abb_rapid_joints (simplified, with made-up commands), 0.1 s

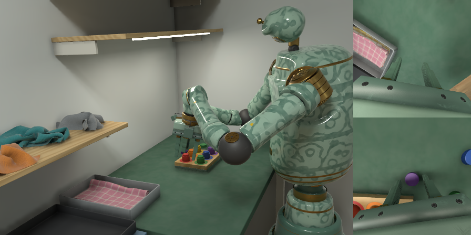R joints 34 26 -22 99 73 -127 75, 521 -272 28, 21 -2 -98, -11 -99 0, 52. L joints 65 36 -57 117 110 -136 26, 470 164 151, 21 0 -98, -98 0 -21, 51. Torso joints 310. Base. Camera 331 1336 579, 13 -96 -24, -99 -12 -5
T_ROB_R: MoveAbsJ [34.0,26.2,-21.7,98.6,73.4,-126.6,74.7], v10, fine, tool0;
T_ROB_R: g_MoveTo 51.6;
T_ROB_L: MoveAbsJ [65.1,36.3,-56.6,116.6,110.2,-136.2,26.1], v10, fine, tool0;
T_ROB_L: g_MoveTo 50.5;
Set_torso [310.3];
Set_base [0.0,0.0,0.0];

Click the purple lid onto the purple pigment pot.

T_ROB_R: MoveAbsJ [33.5,26.1,-21.9,97.9,71.6,-124.4,73.2], v60, fine, tool0;
T_ROB_R: g_MoveTo 52.1;
Set_base [0.0,-0.2,0.0];
